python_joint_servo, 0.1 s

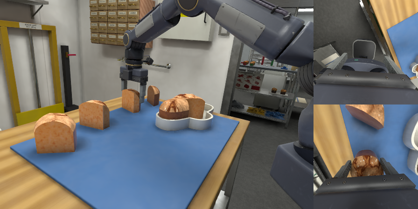R joints 45 48 -41 53 25 67 74, 310 -728 57, 0 0 -100, -50 87 0, 87. L joints -49 21 -4 91 -13 83 48, 349 -9 317, 0 0 -100, 0 -100 0, 110. Torso joints 541. Base. Camera 534 0 281, -40 -86 -31, -92 39 7
right.servo_j([0.789, 0.846, -0.717, 0.928, 0.433, 1.172, 1.292])
right.gripper.move(0.087)
left.servo_j([-0.850, 0.370, -0.068, 1.582, -0.223, 1.445, 0.840])
left.gripper.move(0.110)
torso.move(0.541)
base.move(0.000, 0.000, 0.000)

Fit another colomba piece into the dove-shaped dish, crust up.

right.servo_j([0.777, 0.812, -0.722, 0.942, 0.417, 1.192, 1.272])
right.gripper.move(0.084)
left.servo_j([-0.849, 0.369, -0.068, 1.583, -0.223, 1.445, 0.839])
